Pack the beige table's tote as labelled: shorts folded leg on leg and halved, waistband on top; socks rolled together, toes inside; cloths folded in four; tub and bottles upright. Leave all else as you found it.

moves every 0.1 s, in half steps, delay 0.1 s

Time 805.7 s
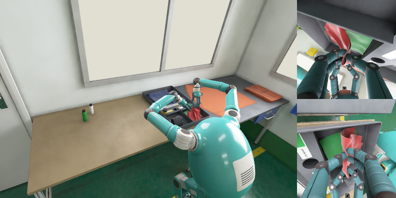C533 R627709553505590456545458421000t500494645i512507647m488507646e694661554 L611711544575565509457538582000t500506642i512492645m488491646e517687484

R496506508 L495506506
R498506507 L496506508
R498506507 L496506508
R498506507501500502500 L495506506
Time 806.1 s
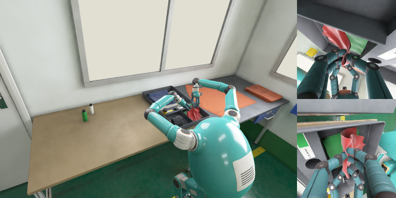C533 R626711555505590456545459421000t500494645i512507647m488507646e693661555 L610713546575565509458538582000t500506642i512492645m488491646e518688485

R498504504
hold
L498500501
hold
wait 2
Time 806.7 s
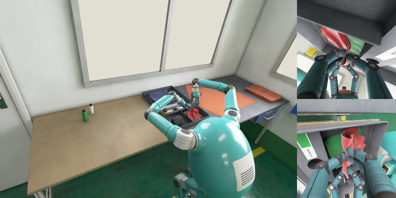C533 R625711555504590456545459421000t500494645i512508647m488508646e693662555 L609713546575565509457538582000t500506642i512492645m488491646e518688485

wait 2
Rt500512494m500490495
Rt500506497i500495497m500495497
Rt500498499i500501499m500501499
Rt500494501i500504500m500503500
Rt500494501m500503500
Rt500495501i500503501m500503501 Lt500483491
Rt500495500i500504500m500505500
R500500497m500504500
